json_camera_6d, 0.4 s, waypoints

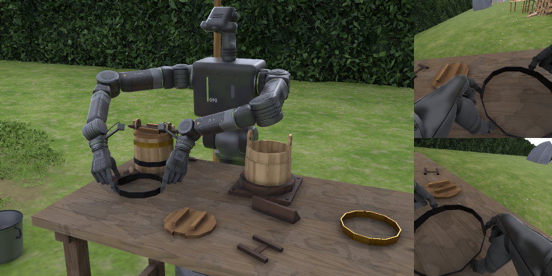R -323 165 1408, 41 87 28, 0 30 -95, 48, tips 13 3 124, 15 90 125, 6 43 74, -10 41 66, -22 40 60. L -157 166 1408, -42 86 28, -1 -31 95, 44, tips 11 -6 124, 14 -87 125, 6 -44 68, -10 -40 60, -21 -40 55. Base. Camera 638, 0 -95 -31
{"right": {"position": [-0.323, 0.165, 1.408], "rotation": [0.910, -0.396, -0.123, 0.002, 0.302, -0.953], "gripper": 0.048, "thumb": [0.013, 0.003, 0.124], "index": [0.015, 0.090, 0.125], "middle": [0.006, 0.043, 0.074], "ring": [-0.010, 0.041, 0.066], "little": [-0.022, 0.040, 0.060]}, "left": {"position": [-0.157, 0.166, 1.408], "rotation": [-0.907, -0.397, -0.141, -0.010, -0.314, 0.949], "gripper": 0.044, "thumb": [0.011, -0.006, 0.124], "index": [0.014, -0.087, 0.125], "middle": [0.006, -0.044, 0.068], "ring": [-0.010, -0.040, 0.060], "little": [-0.021, -0.040, 0.055]}, "base": [0.000, 0.000, 0.000]}

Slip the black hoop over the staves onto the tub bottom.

{"right": {"position": [-0.319, 0.150, 1.401], "rotation": [0.898, -0.419, -0.130, 0.002, 0.301, -0.954], "gripper": 0.045, "thumb": [0.019, 0.005, 0.125], "index": [0.017, 0.087, 0.126], "middle": [0.006, 0.043, 0.074], "ring": [-0.010, 0.041, 0.066], "little": [-0.021, 0.040, 0.060]}, "left": {"position": [-0.160, 0.148, 1.400], "rotation": [-0.913, -0.388, -0.127, -0.002, -0.308, 0.951], "gripper": 0.043, "thumb": [0.015, -0.007, 0.124], "index": [0.015, -0.085, 0.125], "middle": [0.006, -0.044, 0.070], "ring": [-0.010, -0.041, 0.062], "little": [-0.021, -0.040, 0.056]}, "base": [0.000, 0.000, -0.001]}
